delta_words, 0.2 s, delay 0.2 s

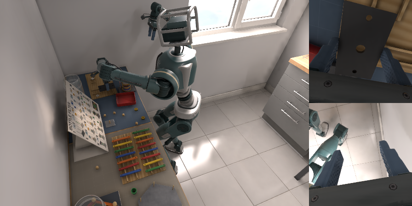R -15 639 1411, -16 98 -6, -35 0 94, 60. L -350 913 1141, 0 100 0, -40 0 92, 68. Base. Camera 979, 1 69 72, 100 -2 0

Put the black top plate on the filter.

R right 0 L right 2 up 96 away 1 cw 1 close 6
